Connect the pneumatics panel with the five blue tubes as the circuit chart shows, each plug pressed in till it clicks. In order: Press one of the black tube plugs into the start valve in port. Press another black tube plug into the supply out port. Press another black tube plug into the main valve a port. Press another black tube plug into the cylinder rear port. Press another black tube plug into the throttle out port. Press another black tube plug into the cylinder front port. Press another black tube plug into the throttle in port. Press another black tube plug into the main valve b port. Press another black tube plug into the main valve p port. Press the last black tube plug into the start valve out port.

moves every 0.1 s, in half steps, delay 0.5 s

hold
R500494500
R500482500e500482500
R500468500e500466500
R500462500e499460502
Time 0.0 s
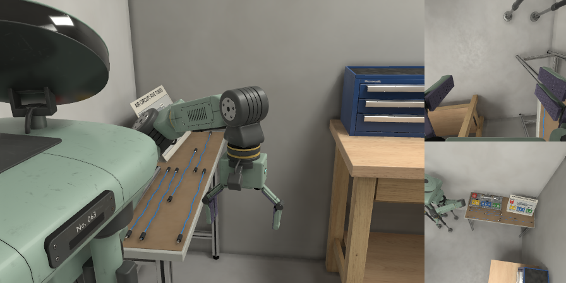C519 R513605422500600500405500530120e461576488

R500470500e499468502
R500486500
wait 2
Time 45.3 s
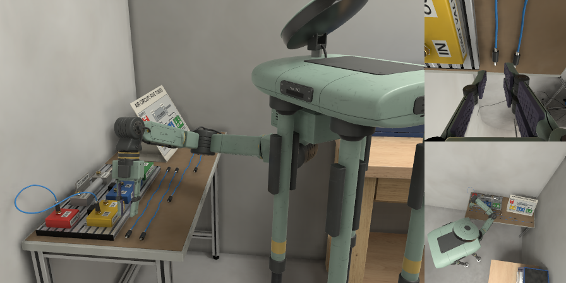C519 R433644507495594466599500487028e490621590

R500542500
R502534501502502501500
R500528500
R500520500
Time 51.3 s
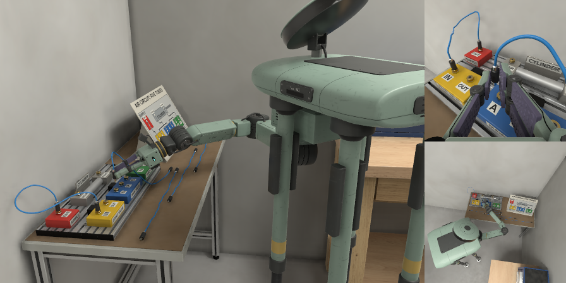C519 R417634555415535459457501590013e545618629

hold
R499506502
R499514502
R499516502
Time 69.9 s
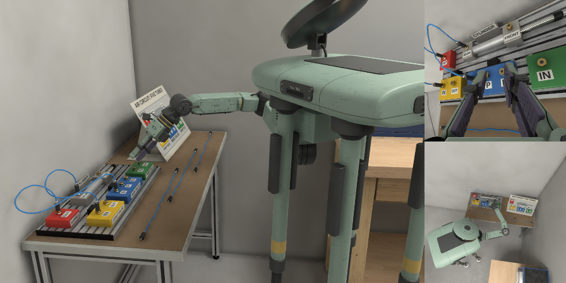C519 R429628585432570478524549583028e554595629

R553504532484526475500
R550506533484526475500
R550506533486526476500
R550506533486524476500
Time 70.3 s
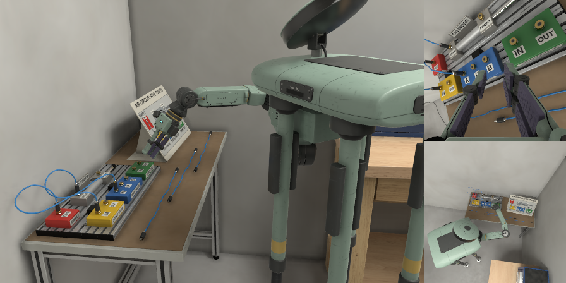C519 R440628592442579483549551571028e561589629

R550508533486524476500
R549510535484526475500
R547510536484526475500
R548510537485526473500
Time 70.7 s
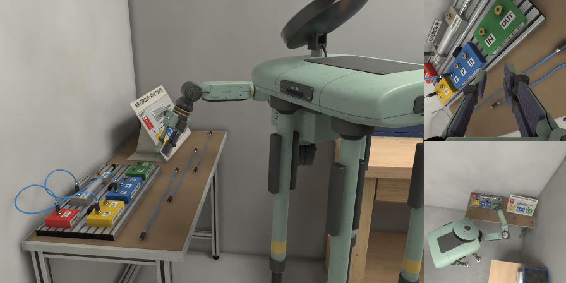C519 R452629599454587484570547554028e567584628

R547512538487526474500
R543516538486524476500
R542518540486524476500
R539520541486524476500
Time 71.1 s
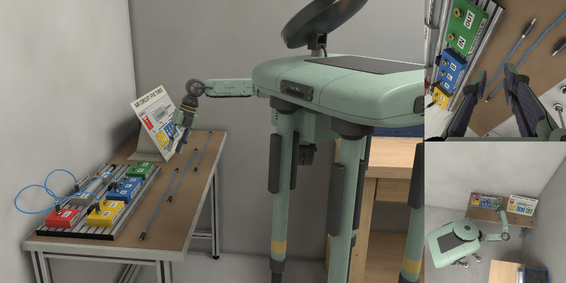C519 R462631607467592481586538534028e572581626

R535526540486526476500
R527534538486526476500
R519538531487522479500
R510538519492514486500
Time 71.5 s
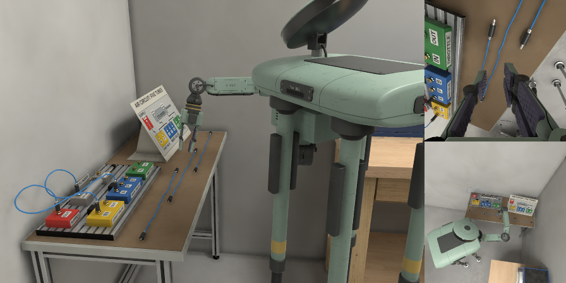C519 R472634615480595476596523512028e575579626

R504530509498508492500
hold
R500502500
R500500500500500500500
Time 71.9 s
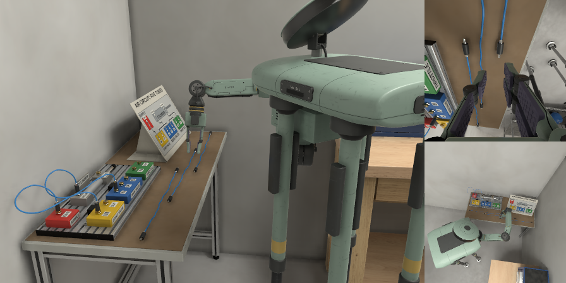C519 R479640624492594468599506492028e573581626

hold
R498510499
R498530496
R498544496
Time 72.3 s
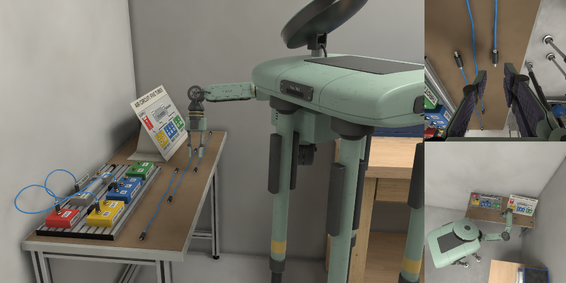C519 R480645626495594466599500487028e571583627

R498546499500498500500
R500540500
R500530500
R500522500
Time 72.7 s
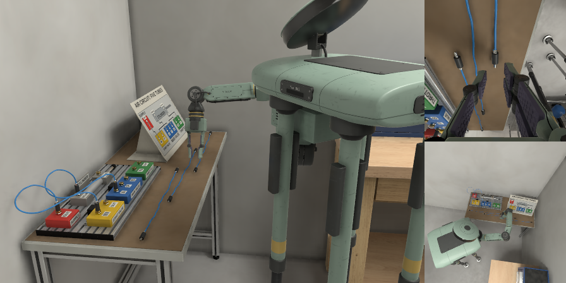C519 R480646626495594466599500486028e571583627

R500516500
R500510500
hold
R500504500500500500472
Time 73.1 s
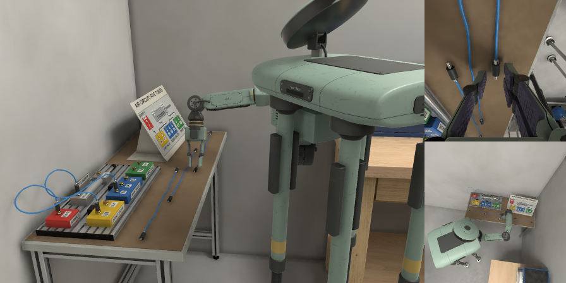C519 R480656625496594466599500487028e570588628

hold
hold
hold
hold
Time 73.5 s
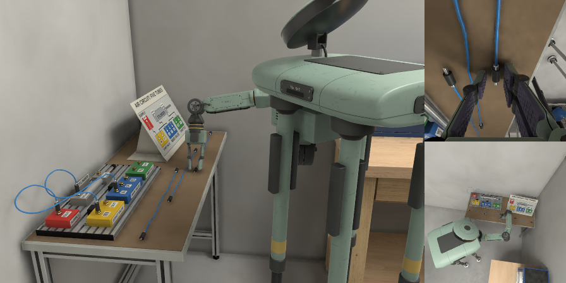C519 R480658625496594466599500487028e570589629

hold
hold
hold
hold
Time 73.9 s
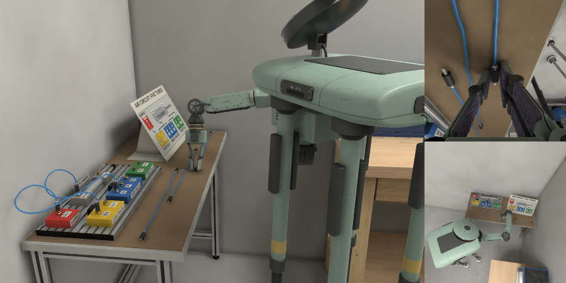C519 R480658625496594466599500487014e570589629

hold
R498482499
R499462497501498503500
R500454496509490508500
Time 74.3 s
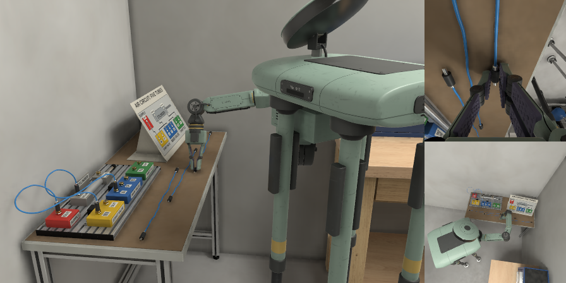C519 R480658625496594466599500487013e570589629

R499456493519482515500
R496456491521478519500
R494458490521478519500
R494460487521478519500e529484489
R490462485523478520500e528502495
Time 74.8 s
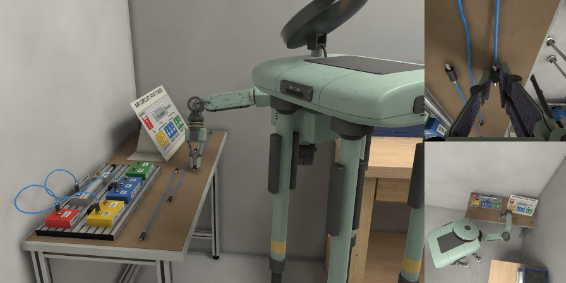C519 R480655625495594466599501488013e571587628

R486464488521478519500e522518501
R482466487521478519500e516510500
R477470484523478520500e514500496
R472472484523478520500
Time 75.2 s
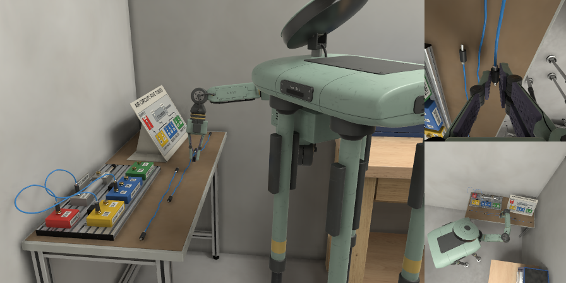C519 R479645623487597479599514504013e577581626

R470476488521478519500
R468480491521478519500
R466484490523478520500
R465486492523478520500
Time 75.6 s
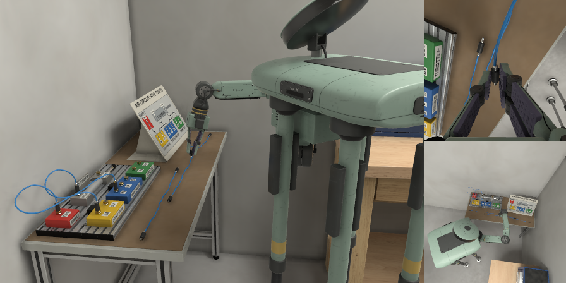C519 R476637620475597493594526524013e582582625

R465490492521478519500
R463492493521478519500
R462494494523478520500
R463496497523478520500
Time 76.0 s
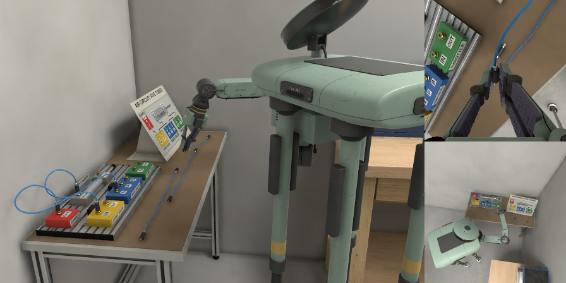C519 R470632617461592503583533544013e583581625

R463496497522478522500
R463498497522478522500
R462500499523478520500
R461502501521478519500
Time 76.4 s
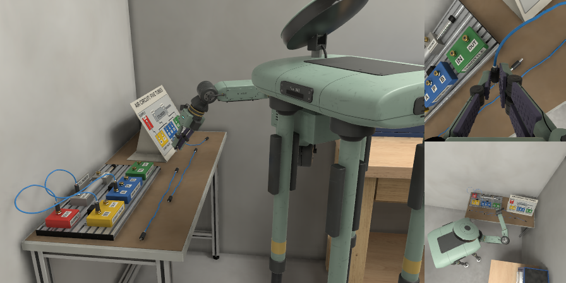C519 R462629615447584511570536562013e583583625

R461502501521478519500
R462504502523478520500
R464504503523478520500
R463506504523478520500
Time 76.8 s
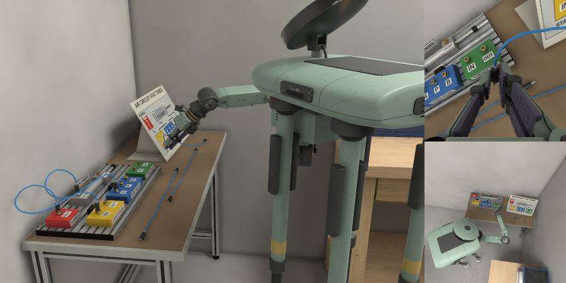C519 R454629615433573514552533579013e583587627

R463508504521480519500
R461512503521478519500
R460514505523478520500
R464516507521480519500e488542505
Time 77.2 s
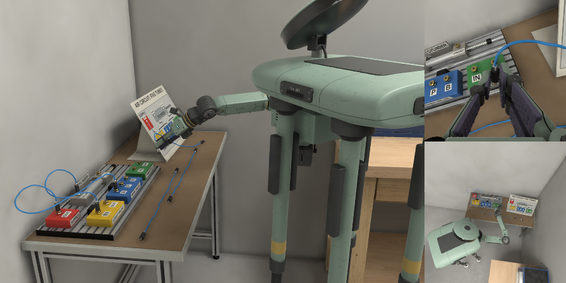C519 R445629615421560513533525591013e581594628

R467520506514484515500e482532504
R468522505508490509500e479528504
R477524503504496505500
R487524502
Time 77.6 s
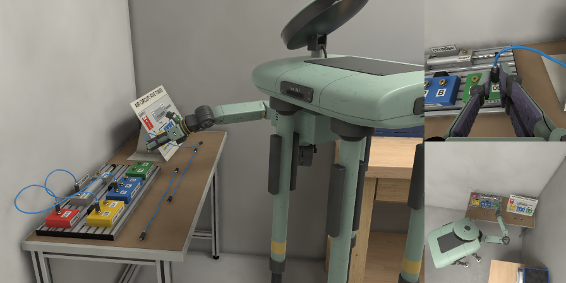C519 R436631615411546507515512598013e579603630

R495514502
hold
hold
hold
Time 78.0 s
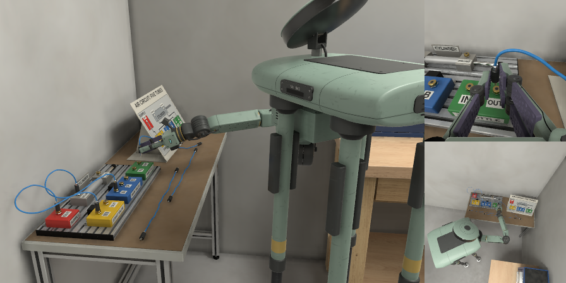C519 R428635616406535501502501600013e575610631

R502506501
R502512501
R500514500
R500514500
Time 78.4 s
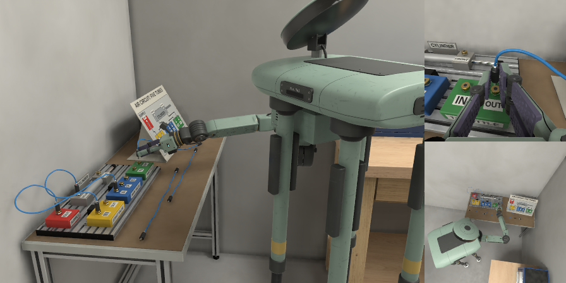C519 R427639617406534501501501600013e573614631

R500514500
R500512500501500498500
R500508500
hold
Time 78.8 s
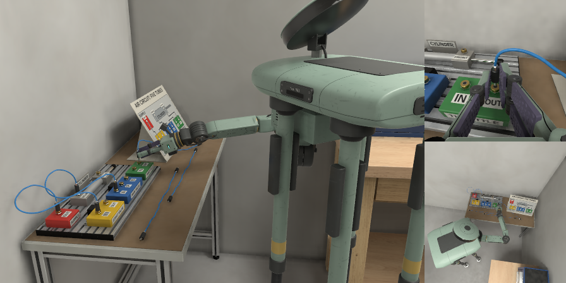C519 R427640617406534501501501600013e574615631

R500506500
Re502494501
hold
hold
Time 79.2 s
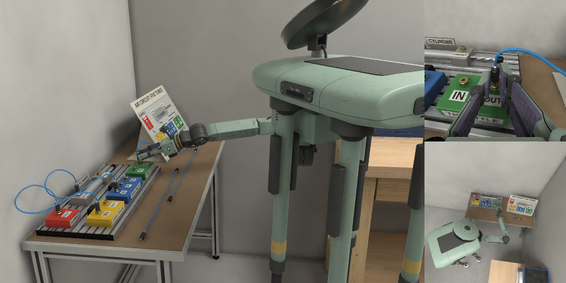C519 R427642617406534501501500600013e574618631

R500514500
R499522502
R497528501500500496500
R497532501499500493500
R497532501
